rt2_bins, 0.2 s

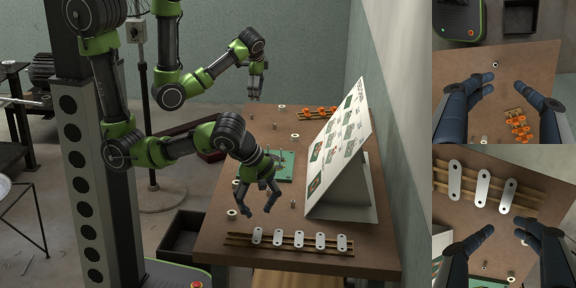R 504 -244 69, 0 1 -100, -86 -52 0, 33, tips 0 -25 145, 12 24 146, -12 24 146. L 292 471 96, 0 0 -100, 1 100 0, 33, tips 0 26 145, 12 -25 147, -12 -25 147. Base. Camera 825 -1350 820, -32 84 -44, 94 35 -3

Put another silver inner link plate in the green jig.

0 133 109 126 129 130 118 189 128 128 128 128 128 128 128 128 128 128 128 128 128 128 128 188 128 128 128 128 128 128 128 128 128 128 128 128
